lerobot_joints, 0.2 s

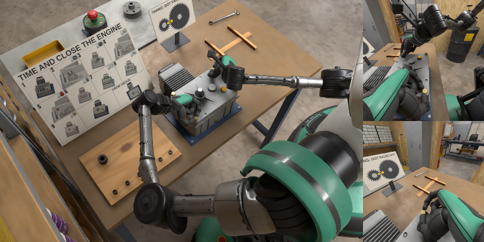R joints 29 20 -54 99 -15 -94 130, 518 -96 1002, 54 19 -82, 34 -94 0, 3, tips 18 35 106, 20 61 107, 6 45 63, -10 43 56, -22 42 50. L joints 42 39 -55 82 104 -75 -34, 393 90 1001, -53 -20 -82, -34 94 -1, 3, tips 18 -34 106, 19 -60 108, 6 -44 71, -9 -40 62, -21 -39 56. Torso joints 437. Base. Camera 5 471 1926, 39 -32 -87, -63 -78 0
{"right_j1.pos": 28.8, "right_j2.pos": 19.7, "right_j3.pos": -53.8, "right_j4.pos": 98.5, "right_j5.pos": -14.7, "right_j6.pos": -94.1, "right_j7.pos": 129.8, "right_grip.pos": 3, "right_thumb_x.pos": 18.3, "right_thumb_y.pos": 35.0, "right_thumb_z.pos": 105.6, "right_index_x.pos": 20.0, "right_index_y.pos": 61.3, "right_index_z.pos": 107.4, "right_middle_x.pos": 6.2, "right_middle_y.pos": 45.0, "right_middle_z.pos": 63.1, "right_ring_x.pos": -9.9, "right_ring_y.pos": 42.6, "right_ring_z.pos": 55.8, "right_little_x.pos": -21.8, "right_little_y.pos": 41.7, "right_little_z.pos": 50.4, "left_j1.pos": 42.2, "left_j2.pos": 39.1, "left_j3.pos": -54.9, "left_j4.pos": 81.8, "left_j5.pos": 104.2, "left_j6.pos": -74.9, "left_j7.pos": -34.3, "left_grip.pos": 3, "left_thumb_x.pos": 17.7, "left_thumb_y.pos": -33.7, "left_thumb_z.pos": 105.7, "left_index_x.pos": 18.6, "left_index_y.pos": -60.2, "left_index_z.pos": 107.6, "left_middle_x.pos": 6.1, "left_middle_y.pos": -43.7, "left_middle_z.pos": 70.9, "left_ring_x.pos": -9.2, "left_ring_y.pos": -40.5, "left_ring_z.pos": 61.6, "left_little_x.pos": -20.7, "left_little_y.pos": -39.4, "left_little_z.pos": 56.1, "t1.pos": 436.6, "forward.pos": 0.0, "left.pos": 0.0, "turn_left.pos": 0.0}

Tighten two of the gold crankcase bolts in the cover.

{"right_j1.pos": 28.8, "right_j2.pos": 19.6, "right_j3.pos": -53.7, "right_j4.pos": 98.3, "right_j5.pos": -14.5, "right_j6.pos": -94.0, "right_j7.pos": 129.6, "right_grip.pos": 8, "right_thumb_x.pos": 18.2, "right_thumb_y.pos": 31.0, "right_thumb_z.pos": 107.2, "right_index_x.pos": 20.1, "right_index_y.pos": 64.4, "right_index_z.pos": 107.4, "right_middle_x.pos": 6.2, "right_middle_y.pos": 44.3, "right_middle_z.pos": 63.0, "right_ring_x.pos": -10.1, "right_ring_y.pos": 42.4, "right_ring_z.pos": 55.9, "right_little_x.pos": -21.2, "right_little_y.pos": 41.3, "right_little_z.pos": 50.7, "left_j1.pos": 42.5, "left_j2.pos": 38.7, "left_j3.pos": -55.4, "left_j4.pos": 81.3, "left_j5.pos": 104.0, "left_j6.pos": -75.5, "left_j7.pos": -34.0, "left_grip.pos": 9, "left_thumb_x.pos": 17.7, "left_thumb_y.pos": -29.7, "left_thumb_z.pos": 106.7, "left_index_x.pos": 18.6, "left_index_y.pos": -63.8, "left_index_z.pos": 107.6, "left_middle_x.pos": 6.1, "left_middle_y.pos": -43.7, "left_middle_z.pos": 71.3, "left_ring_x.pos": -9.5, "left_ring_y.pos": -40.9, "left_ring_z.pos": 62.4, "left_little_x.pos": -21.0, "left_little_y.pos": -39.5, "left_little_z.pos": 56.9, "t1.pos": 436.5, "forward.pos": 0.1, "left.pos": 0.0, "turn_left.pos": 0.0}
